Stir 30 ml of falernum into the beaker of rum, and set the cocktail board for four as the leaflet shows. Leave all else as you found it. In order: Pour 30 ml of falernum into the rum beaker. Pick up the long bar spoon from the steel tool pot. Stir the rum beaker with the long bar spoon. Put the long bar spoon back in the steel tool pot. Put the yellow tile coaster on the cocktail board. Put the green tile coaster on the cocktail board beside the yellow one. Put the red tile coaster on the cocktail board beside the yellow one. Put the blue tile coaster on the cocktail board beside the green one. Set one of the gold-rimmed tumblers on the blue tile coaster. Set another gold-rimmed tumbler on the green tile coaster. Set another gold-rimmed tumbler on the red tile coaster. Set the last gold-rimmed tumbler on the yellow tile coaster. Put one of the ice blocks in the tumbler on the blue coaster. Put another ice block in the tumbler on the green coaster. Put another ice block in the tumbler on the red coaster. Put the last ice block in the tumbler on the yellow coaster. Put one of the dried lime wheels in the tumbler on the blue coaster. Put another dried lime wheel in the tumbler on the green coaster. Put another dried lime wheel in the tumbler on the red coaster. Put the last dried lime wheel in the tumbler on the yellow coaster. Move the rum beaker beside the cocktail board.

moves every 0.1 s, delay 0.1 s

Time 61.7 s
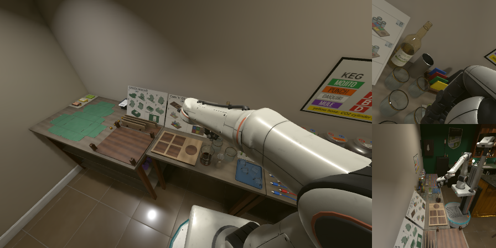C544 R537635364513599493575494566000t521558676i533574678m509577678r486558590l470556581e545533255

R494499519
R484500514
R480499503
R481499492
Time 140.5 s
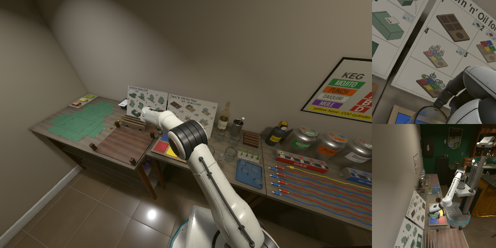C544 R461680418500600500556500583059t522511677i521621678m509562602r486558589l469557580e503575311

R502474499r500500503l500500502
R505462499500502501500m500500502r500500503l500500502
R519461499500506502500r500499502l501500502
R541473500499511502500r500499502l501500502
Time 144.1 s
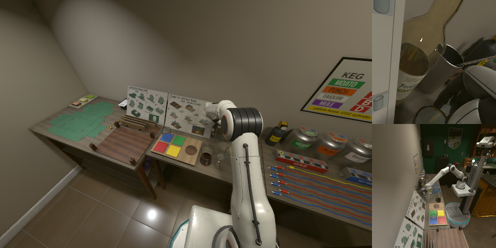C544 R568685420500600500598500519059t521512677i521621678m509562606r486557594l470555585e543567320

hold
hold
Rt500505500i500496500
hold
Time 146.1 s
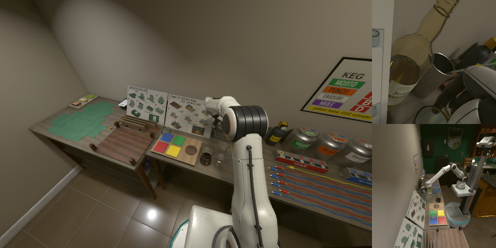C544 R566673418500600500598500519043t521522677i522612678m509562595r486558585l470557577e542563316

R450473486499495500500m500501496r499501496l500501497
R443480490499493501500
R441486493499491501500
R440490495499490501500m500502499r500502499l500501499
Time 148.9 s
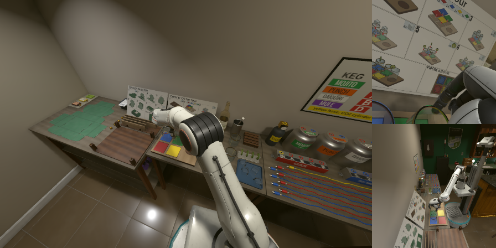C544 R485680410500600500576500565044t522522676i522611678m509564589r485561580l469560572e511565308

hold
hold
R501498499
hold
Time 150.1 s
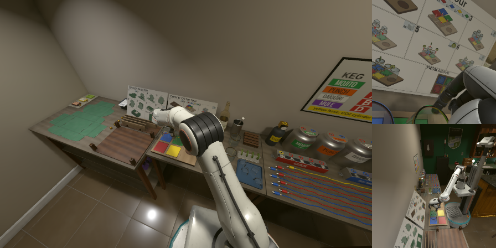C544 R486680410500600500576500565045t522522676i522611678m509564589r485561580l469560572e512565308

Rt500499500i500501500r501500500l499500500
Rt500499500i500501500
Rt500498500i500502500
Rt500498500i500502500
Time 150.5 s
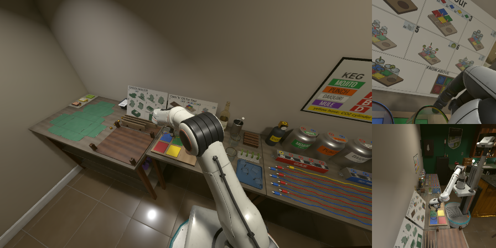C544 R486680410500600500576500565048t522520677i522614678m509564589r486561580l468560572e512565308

Rt500493500i500506500m500499503r500499502l501500502
Rt500492500i500508500m500499508r499499502l503496504
Ri500505500m500499508r499497509l501498505
Rm500500509r499498506l501497508
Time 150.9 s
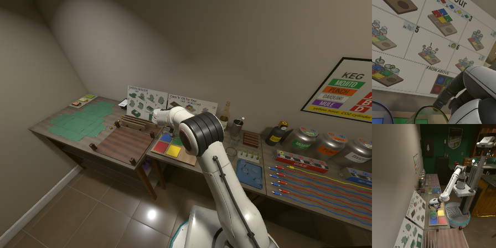C544 R486680410500600500576500565058t522513677i522621678m509563595r486560582l469557575e512565308

R501497499t499500500m500499508r500499504
R501491498m500499507r501498505l501499506
R501481498l501500503
R505466497501503502500r500498504l501500502
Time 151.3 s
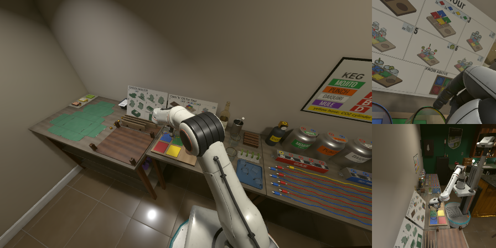C544 R486678410500600500576500565059t521512677i522621678m509562604r486558588l469555582e512564307

R514459494501509503500r500500503l501500501
R534468487500518504500
R551484480498525504500r500501502
R560496477497527503500
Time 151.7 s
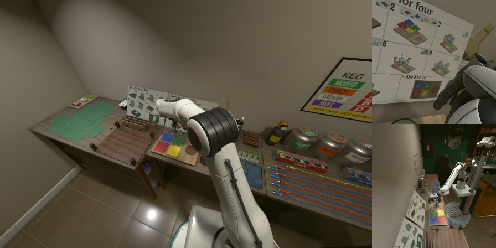C544 R492664407496600502584502554058t521512677i522621678m509562605r486556593l470555584e517557303

R561501477497527501500
R561504477497526500500
R561505476496525500500
R562505475496525499500
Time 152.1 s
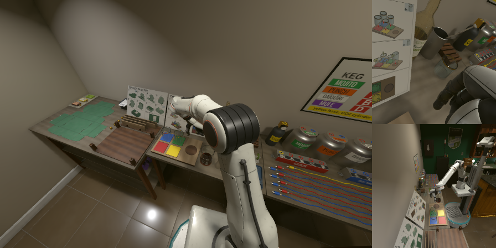C544 R521664397493600501599507512058t521512677i522621678m509562605r486557594l470556584e526552301

R561505475497525498500
R559505475498525497500
R560506475498525497500
R561506474498525497500
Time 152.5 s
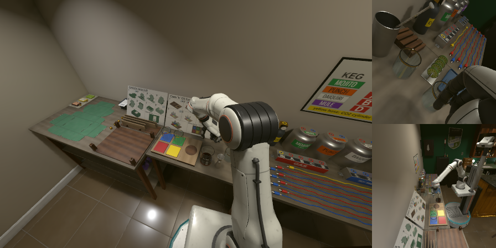C544 R546667387494600500597506475058t521512677i522621678m509562605r486557594l470556584e535550302

R559505475498523497500
R552504477498520496500
R543504480499517496500
R531503485499513497500
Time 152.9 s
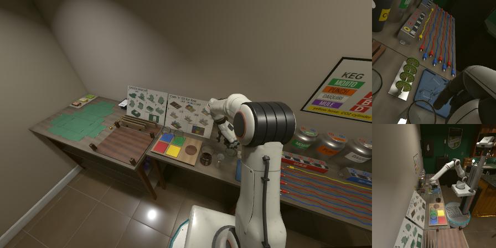C544 R570669378497600500583502445058t521512677i522621678m509562605r486557594l470556584e544550303

R519502491499508498500
R510501496
hold
hold
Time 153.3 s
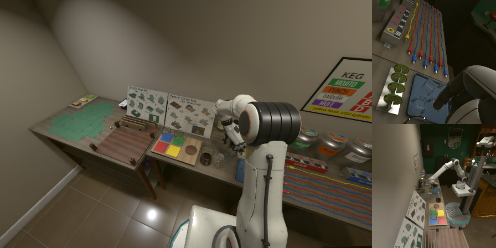C544 R577670375499600500578501437058t521512677i522621678m509562605r486557594l470556584e548551304

hold
hold
hold
hold
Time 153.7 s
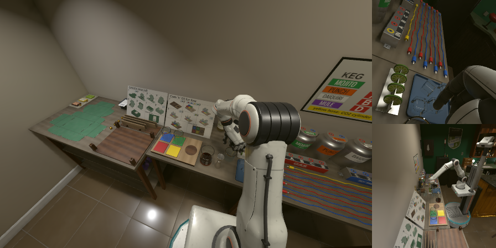C544 R577670375500600500578500437058t521512677i522621678m509562605r486557594l470556584e548551304

R499500499
hold
hold
hold
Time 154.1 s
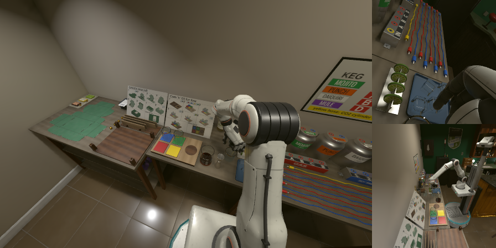C544 R577670375500600500578500437058t521512677i522621678m509562605r486557594l470556584e548551304

R501507498
R502516497
R503526496
R503530497
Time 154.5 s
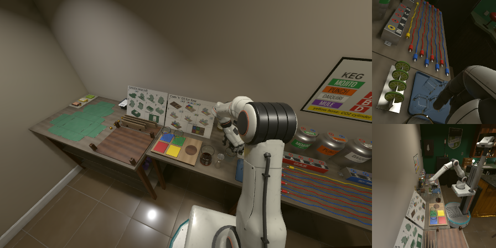C544 R577675374500600499578500437058t521512677i522621678m509562605r486557594l470556584e548552305

R501525498
R500517498
R500508498
hold
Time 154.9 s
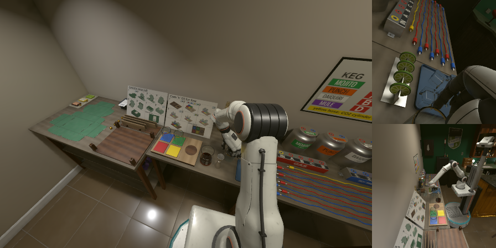C544 R578685374500600499578500437058t521512677i522621678m509562605r486557594l470556584e548556310

hold
hold
hold
Rt500505500i500496500
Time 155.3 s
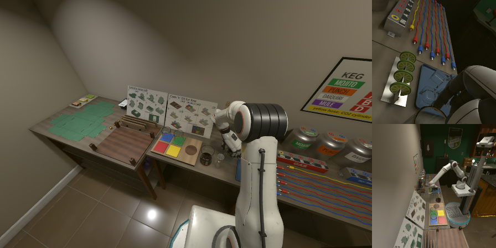C544 R578685374500600500578500437058t521512677i522621678m509562605r486557594l470556584e548557310

hold
Rt500505500
Rt500504500i500496500
Rt500504500i500496500
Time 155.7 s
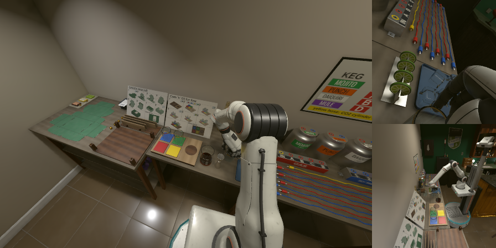C544 R578685374500600500578500437052t521517677i522617678m509562605r486557594l470556584e548556310

Rt500504500i500496500
Rt500504500i500495500
R501499499t500499500i500500499
Rt500508499i500491499m500500499r500500498l500500499
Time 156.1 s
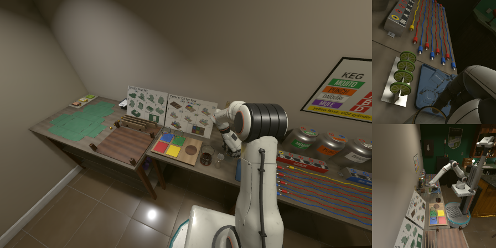C544 R578685374500600500578500437047t521520677i522613678m509562605r486557594l470556584e548556310

Rt501518498i501482498m500500495r500500496l500500496
Rt502526496i502475496r500500496l501500496
Rm500500495r500500496l501501496
R500494499t502527496i503474496m500500496r500500496l501501496
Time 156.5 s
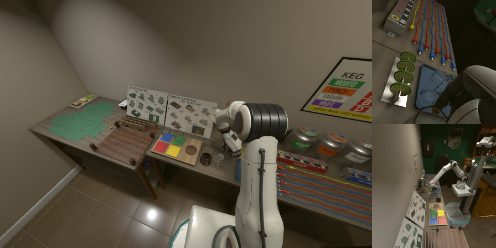C544 R578685374500600500578500437044t521521676i521611678m509562600r486557590l470556581e548557310

R500485499m500500496r500500496
R496473502500499500500m500500496r499501496l500501497
R490461506500497500500m500500496r499501496l500501497
R478459513500494500500m500500496r499501496l500501497
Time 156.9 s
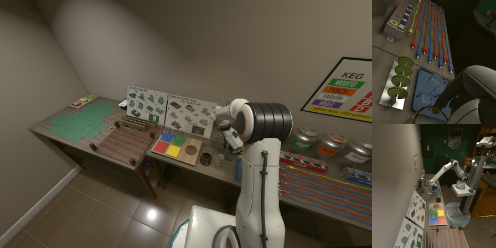C544 R577679374500600500578500437044t521521677i522611678m509562596r486557586l470557577e548554307

R463467522500489500500m500500496r500501496l500501497
R451476529500486500500m500501496l500501497
R445481530501484499500
R444484525501484500500m500502498r500502498l500501499
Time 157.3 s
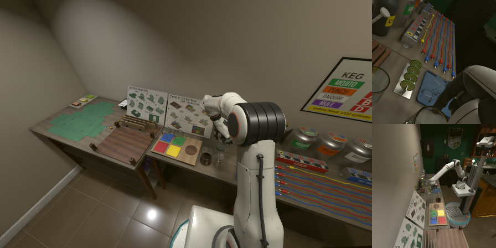C544 R560664385500600500588500452045t521521677i522611678m509563590r486558581l469559573e541552305

R442484521501484501500
R440486516501484501500
R440488510501484501500r499502499
R439488505500484501500
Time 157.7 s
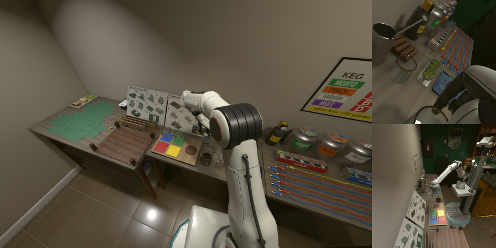C544 R537659393501600500596499472045t521521677i522611678m509564589r486560580l469559572e531555306

R438488502500484501500
R437489501500484501500
R437490499500484501500
R437492498500484501500
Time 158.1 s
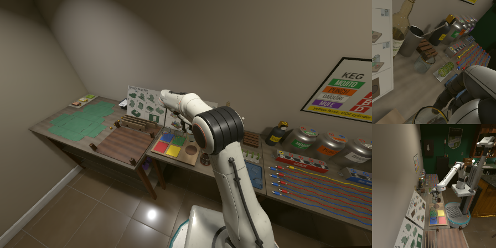C544 R506654394501600499600499499045t521521677i522611678m509564589r486561579l469559572e520556304

R437494498501484501500
R437498498501484502500
R438503498501484502500
R438509498501485502500
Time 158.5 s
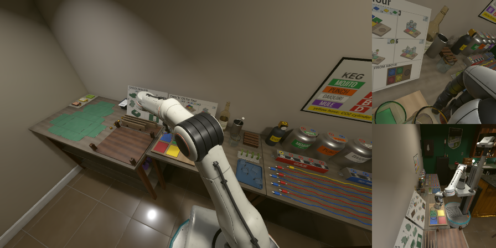C544 R478652393501600499597499523045t521521677i522611678m509564589r486561579l469559572e509561302

R439515498501485502500
R450523498501488501500
R469532499501493501500
R486533501501496502500
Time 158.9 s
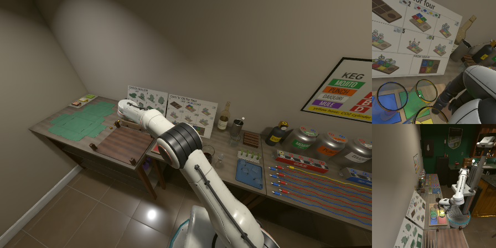C544 R455661393502600500591499541045t521521677i522611678m509564589r486561579l469559572e498570303

R496524501
R500513500
R502505499
hold
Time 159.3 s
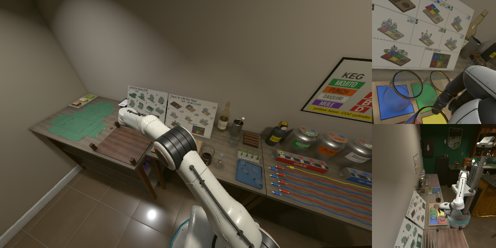C544 R452671393500600500590500543045t521521677i522611678m509564589r486561579l469559572e494575304

hold
hold
R501498499
hold
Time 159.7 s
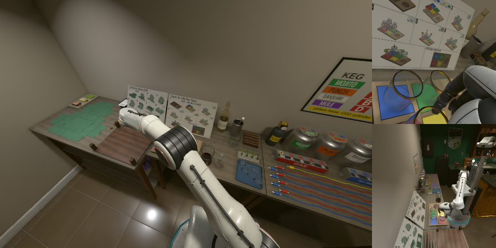C544 R452671393500600500590500543045t521521677i522611678m509564589r486561579l469559572e494575304

R501497499
hold
hold
hold
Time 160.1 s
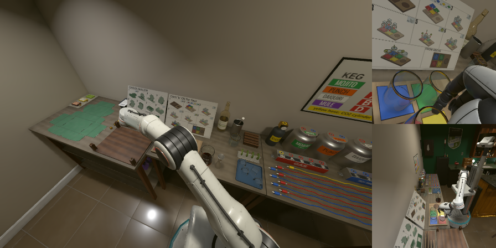C544 R452671393500600501590500543045t521521677i522611678m509564589r486561579l469559572e495575304

R501504499
R502511499
R502516500t503527496i502475496
R501516500500500500500
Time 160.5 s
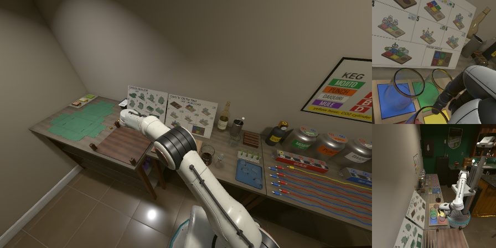C544 R452673393500600500590500543045t521521677i522611678m509564589r486561579l469559572e494576304

R500513499
R501508499
R501502499
hold
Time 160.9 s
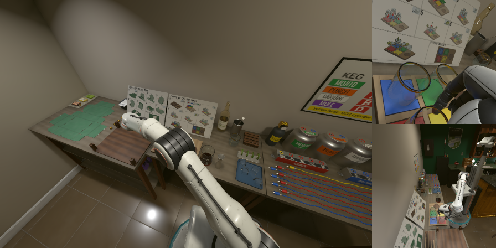C544 R452680393500600500590500543045t521521677i522611678m509564589r486561579l469559572e493578306

hold
R501498499
hold
hold
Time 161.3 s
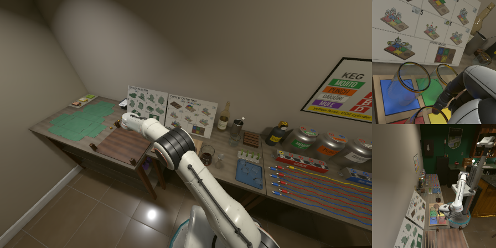C544 R452680393500600500590500543045t522521677i522611678m509564589r486561579l469559572e493578306

hold
R501499499t501517498i501485498
Rt500503500i500497500
Rt500499500i500501500
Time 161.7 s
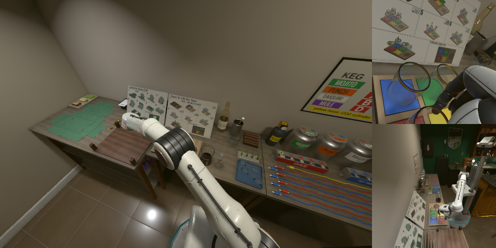C544 R452680393500600500590500543045t521521677i522611678m509564589r486561579l469559572e493578306

Rt500498500i500501500
Rt500498500i500502500
Rt500498500i500502500
Rt500493500i500507500m500499505r500498503l501498503
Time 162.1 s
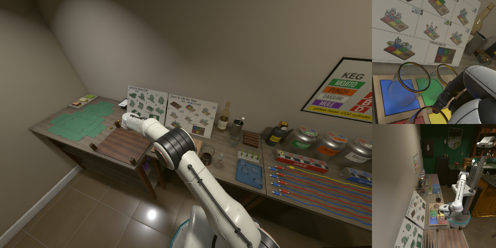C544 R452680393500600500590500543050t521518677i521614678m509564589r486561579l469559572e493578306

Rt500493500i500507500m500498510r501499505l500497504
Rt500495500m500497511r501496507l500497508
Rm500499510r501498508l500500505
R500496499m500500506r499499506l501500503
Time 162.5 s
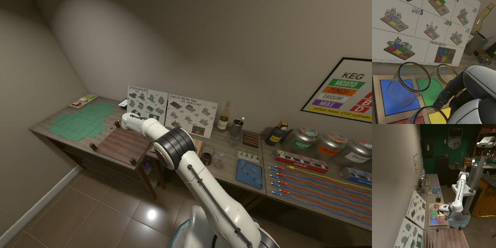C544 R452680393500600500590500543058t521512677i521621678m509561599r487558585l469556578e493578306

R500488499m500501504r499500506l501500502
R503476499500501500500r499500503l501500502
R508463499501504501500r500500503l500500502
R520460500502508502500m500500501r500500502l500500502
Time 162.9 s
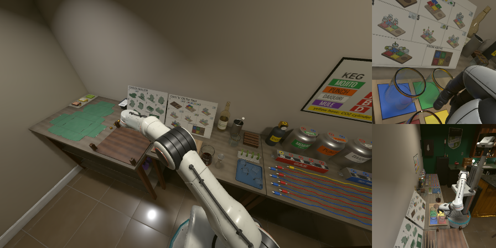C544 R453673393500600501591500542059t521511677i521621678m509562605r486557592l469557581e494576305

R541471503502514502500
R559485506501518501500l501500502
R566495506501519500500l501499501
R565500505501518499500l501499501
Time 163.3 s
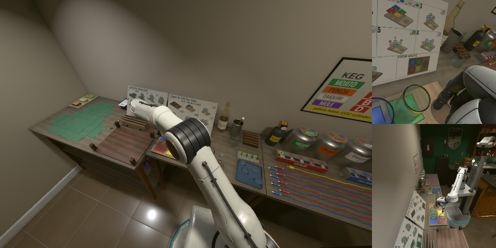C544 R472662396497600504598502522059t521511677i521621678m509562605r486557594l469556584e503567304

R565502504501518498500
R565503504501517497500
R566504504502516497500
R565504504502516497500
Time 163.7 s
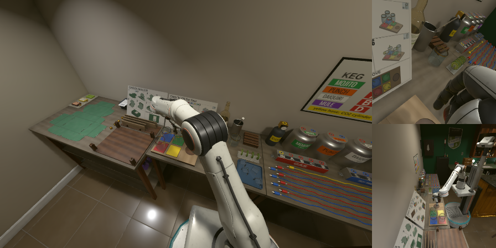C544 R499663399500600507600500496059t521511677i521621678m509562605r486557594l470556584e513562307

R566504504502516497500
R565504504503515497500
R565504503504514497500
R565503502505514497500
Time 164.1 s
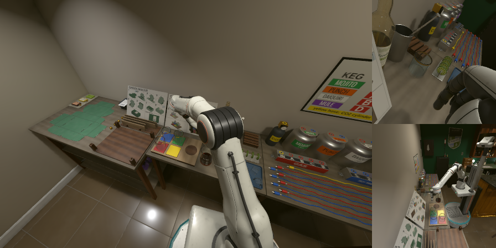C544 R527665402505599511596498473059t521511677i521621678m509562605r486557594l470556584e523561310

R566503502505514496500
R565503502505513496500
R565504502505512496500
R564503502506511497500
